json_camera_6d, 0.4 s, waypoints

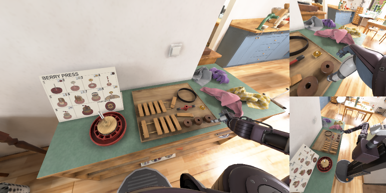R 426 127 568, -24 27 93, 87 -36 33, 68, tips 12 -1 105, 20 80 105, 5 80 105, -8 34 55, -17 33 50. Base. Camera 1383, 0 -68 -73
{"arm": {"position": [0.426, 0.127, 0.568], "rotation": [-0.426, -0.893, 0.145, 0.871, -0.361, 0.332], "gripper": 0.068, "thumb": [0.012, -0.001, 0.105], "index": [0.020, 0.080, 0.105], "middle": [0.005, 0.080, 0.105], "ring": [-0.008, 0.034, 0.055], "little": [-0.017, 0.033, 0.050]}, "base": [0.000, 0.000, 0.000]}

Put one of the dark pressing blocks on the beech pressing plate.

{"arm": {"position": [0.418, 0.137, 0.615], "rotation": [-0.416, -0.897, 0.149, 0.878, -0.354, 0.321], "gripper": 0.068, "thumb": [0.012, -0.001, 0.105], "index": [0.020, 0.080, 0.105], "middle": [0.005, 0.080, 0.105], "ring": [-0.008, 0.034, 0.055], "little": [-0.018, 0.033, 0.050]}, "base": [0.000, 0.000, 0.000]}
